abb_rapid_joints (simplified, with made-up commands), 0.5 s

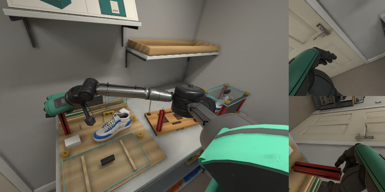R joints 83 44 -79 96 67 -38 -39, 636 -79 134, 66 -8 -74, 15 99 2, 22, tips 15 21 124, 15 73 125, 6 44 74, -10 40 66, -21 39 60. L joints 90 67 -38 116 79 -106 40, 445 286 370, 0 1 -100, -100 0 0, 96, tips 15 12 123, 21 -106 124, 4 -106 125, -13 -107 122, -28 -104 102. Torso joints 237. Base. Head -42 26. Camera 129 -61 491, 61 -60 -52, -66 -75 9
T_ROB_R: MoveAbsJ [83.2,44.3,-79.5,96.0,66.6,-37.9,-38.7], v10, fine, tool0;
T_ROB_R: g_MoveTo 21.9;
T_ROB_R: Set_thumb [14.9,21.2,124.2];
T_ROB_R: Set_index [15.0,72.6,125.5];
T_ROB_R: Set_middle [6.1,43.7,74.1];
T_ROB_R: Set_ring [-9.8,40.0,66.3];
T_ROB_R: Set_little [-21.1,38.7,59.9];
T_ROB_L: MoveAbsJ [90.3,66.6,-38.0,115.9,79.3,-106.1,40.0], v10, fine, tool0;
T_ROB_L: g_MoveTo 96.0;
T_ROB_L: Set_thumb [15.1,12.0,123.1];
T_ROB_L: Set_index [21.1,-105.7,124.2];
T_ROB_L: Set_middle [4.0,-106.2,125.3];
T_ROB_L: Set_ring [-12.5,-106.9,121.5];
T_ROB_L: Set_little [-28.1,-104.4,102.2];
Set_torso [237.2];
Set_base [0.0,0.0,0.0];
Set_head [-41.7,25.9];

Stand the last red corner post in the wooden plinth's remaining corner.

T_ROB_R: g_MoveTo 12.6;
T_ROB_R: Set_thumb [15.0,27.8,124.2];
T_ROB_R: Set_index [15.2,63.4,125.6];
T_ROB_R: Set_middle [6.0,43.9,74.3];
T_ROB_R: Set_ring [-9.8,40.0,66.2];
T_ROB_R: Set_little [-21.3,39.1,59.5];
